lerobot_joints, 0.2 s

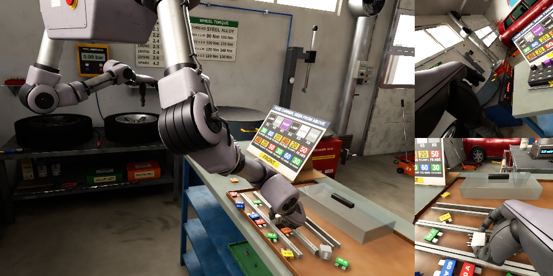R joints -24 29 84 54 -17 25, 330 -423 34, 28 53 -81, 82 -57 -9, 13, tips 15 27 124, 22 65 125, 5 44 71, -11 40 63, -27 38 57. L joints -25 5 135 0 -45 -2, 408 288 310, 47 8 -88, -88 10 -46, 96, tips 15 12 123, 26 -105 124, 5 -106 125, -16 -106 122, -40 -102 103. Torso joints 714. Base. Camera -392 -698 508, 75 60 -29, 64 -77 5
{"right_j1.pos": -24.1, "right_j2.pos": 28.9, "right_j3.pos": 84.0, "right_j4.pos": 54.4, "right_j5.pos": -16.8, "right_j6.pos": 25.3, "right_grip.pos": 13, "right_thumb_x.pos": 14.6, "right_thumb_y.pos": 26.6, "right_thumb_z.pos": 123.7, "right_index_x.pos": 22.1, "right_index_y.pos": 65.0, "right_index_z.pos": 124.8, "right_middle_x.pos": 5.0, "right_middle_y.pos": 43.6, "right_middle_z.pos": 71.4, "right_ring_x.pos": -11.3, "right_ring_y.pos": 39.9, "right_ring_z.pos": 63.3, "right_little_x.pos": -27.1, "right_little_y.pos": 37.8, "right_little_z.pos": 57.3, "left_j1.pos": -25.0, "left_j2.pos": 4.9, "left_j3.pos": 135.0, "left_j4.pos": -0.2, "left_j5.pos": -45.0, "left_j6.pos": -2.3, "left_grip.pos": 100, "left_thumb_x.pos": 15.0, "left_thumb_y.pos": 12.0, "left_thumb_z.pos": 123.1, "left_index_x.pos": 25.9, "left_index_y.pos": -105.4, "left_index_z.pos": 124.4, "left_middle_x.pos": 5.0, "left_middle_y.pos": -106.2, "left_middle_z.pos": 125.3, "left_ring_x.pos": -16.1, "left_ring_y.pos": -106.3, "left_ring_z.pos": 121.7, "left_little_x.pos": -39.7, "left_little_y.pos": -102.0, "left_little_z.pos": 103.2, "t1.pos": 713.9, "forward.pos": 0.0, "left.pos": 0.0, "turn_left.pos": 0.0}

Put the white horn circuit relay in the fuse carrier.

{"right_j1.pos": -26.0, "right_j2.pos": 30.0, "right_j3.pos": 87.2, "right_j4.pos": 49.7, "right_j5.pos": -17.1, "right_j6.pos": 31.3, "right_grip.pos": 0, "right_thumb_x.pos": 15.6, "right_thumb_y.pos": 36.6, "right_thumb_z.pos": 121.7, "right_index_x.pos": 21.1, "right_index_y.pos": 56.0, "right_index_z.pos": 122.8, "right_middle_x.pos": 5.0, "right_middle_y.pos": 43.6, "right_middle_z.pos": 68.4, "right_ring_x.pos": -11.4, "right_ring_y.pos": 39.9, "right_ring_z.pos": 60.2, "right_little_x.pos": -27.1, "right_little_y.pos": 37.8, "right_little_z.pos": 56.0, "left_j1.pos": -25.0, "left_j2.pos": 4.9, "left_j3.pos": 135.0, "left_j4.pos": -0.2, "left_j5.pos": -45.0, "left_j6.pos": -2.3, "left_grip.pos": 100, "left_thumb_x.pos": 15.0, "left_thumb_y.pos": 11.9, "left_thumb_z.pos": 123.1, "left_index_x.pos": 25.9, "left_index_y.pos": -105.4, "left_index_z.pos": 124.4, "left_middle_x.pos": 5.0, "left_middle_y.pos": -106.2, "left_middle_z.pos": 125.3, "left_ring_x.pos": -16.1, "left_ring_y.pos": -106.3, "left_ring_z.pos": 121.7, "left_little_x.pos": -39.7, "left_little_y.pos": -102.0, "left_little_z.pos": 103.2, "t1.pos": 713.9, "forward.pos": 0.1, "left.pos": 0.1, "turn_left.pos": 0.0}
